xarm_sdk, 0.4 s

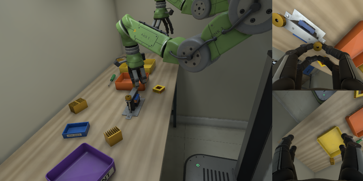R 408 -431 229, 0 0 -100, 55 84 0, 126, tips 18 -74 147, 18 74 147, -18 74 147, -18 -74 147. L 448 -23 93, -6 -4 -100, 60 -80 0, 18, tips 18 17 146, 18 -18 146, -18 -5 142, -18 6 142. Base. Camera 212 621 435, 32 -81 -49, -95 -31 -11
right.set_servo_cartesian([408.1, -431.1, 228.7, 179.9, -0.2, 146.9])
right.set_gripper_position(850)
right.move_thumb(18.4, -73.8, 146.7)
right.move_index(18.4, 73.7, 146.7)
right.move_middle(-18.4, 73.7, 146.7)
right.move_ring(-18.4, -73.7, 146.7)
left.set_servo_cartesian([448.2, -23.1, 92.6, 180.0, 4.0, 36.9])
left.set_gripper_position(123)
left.move_thumb(18.2, 16.7, 146.1)
left.move_index(18.4, -17.5, 145.9)
left.move_middle(-18.4, -5.4, 141.9)
left.move_ring(-18.4, 5.7, 142.1)
base.move(0.0, 0.0, 0.0)

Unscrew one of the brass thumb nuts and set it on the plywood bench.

right.move_middle(-18.4, 73.6, 146.7)
left.set_servo_cartesian([462.2, -30.1, 93.0, 180.2, 3.9, 90.9])
left.set_gripper_position(25)
left.move_thumb(18.4, -0.5, 139.0)
left.move_index(18.4, 5.6, 135.8)
left.move_middle(-18.4, 6.7, 136.1)
left.move_ring(-18.4, -5.6, 136.0)
base.move(-0.1, 0.1, 0.0)
